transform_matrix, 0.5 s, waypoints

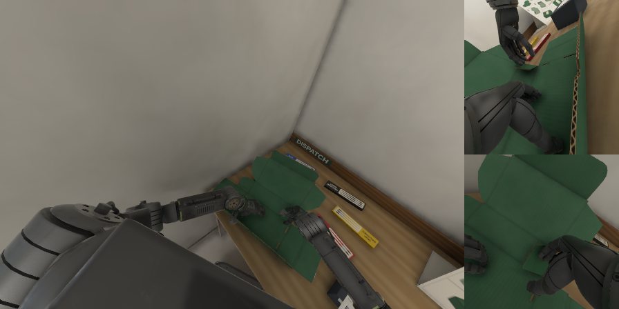R 429 -101 66, -8 27 -96, 96 -24 -15, 45, tips 12 10 105, 18 67 106, 4 69 105, -10 69 102, -23 71 92. L 393 45 13, -1 -4 -100, -45 89 -3, 81, tips 13 7 102, 18 -89 104, 3 -90 105, -11 -90 102, -24 -88 86. Base. Head 24 49. Camera 122 30 758, 60 26 -76, 40 -92 0
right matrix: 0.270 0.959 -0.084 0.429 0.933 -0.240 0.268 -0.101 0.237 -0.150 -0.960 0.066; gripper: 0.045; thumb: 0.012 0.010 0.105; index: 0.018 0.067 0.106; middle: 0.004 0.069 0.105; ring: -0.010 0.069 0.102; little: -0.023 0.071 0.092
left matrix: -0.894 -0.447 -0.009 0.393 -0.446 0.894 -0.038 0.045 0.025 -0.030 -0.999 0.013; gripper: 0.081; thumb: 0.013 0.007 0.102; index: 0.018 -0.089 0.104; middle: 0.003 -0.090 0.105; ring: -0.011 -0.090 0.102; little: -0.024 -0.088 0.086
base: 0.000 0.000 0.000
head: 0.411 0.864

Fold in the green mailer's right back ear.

right matrix: 0.286 0.958 -0.020 0.447 0.928 -0.272 0.254 -0.083 0.238 -0.091 -0.967 0.044; gripper: 0.046; index: 0.018 0.069 0.105
left matrix: -0.894 -0.447 -0.021 0.392 -0.447 0.894 -0.027 0.047 0.031 -0.015 -0.999 0.007; gripper: 0.069; thumb: 0.016 0.007 0.102; middle: 0.003 -0.083 0.107
